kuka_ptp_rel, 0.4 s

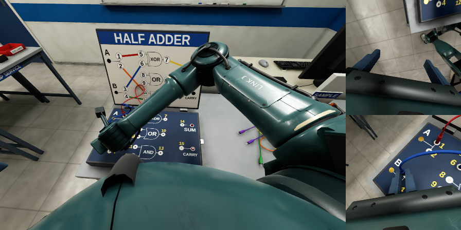R joints 89 -1 -114 104 -142 63 -85, 417 140 102, 56 36 -75, 53 -85 -1, 11. L joints -26 102 34 121 103 -91 -10, 349 363 249, 1 -1 -100, -74 -68 0, 110. Torso joints 411. Base. Head -17 50. Camera 103 -23 535, 61 -19 -77, -30 -95 0

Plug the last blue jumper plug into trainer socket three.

R: PTP_REL {A1 -2.07, A2 -0.89, A3 -1.59, A4 -2.11, A5 -1.69, A6 -0.82, A7 0.33}
R: GRIP(0.0)
L: PTP_REL {A1 0.03, A2 -0.05, A3 0.00, A4 0.01, A5 -0.02, A6 -0.04, A7 -0.01}
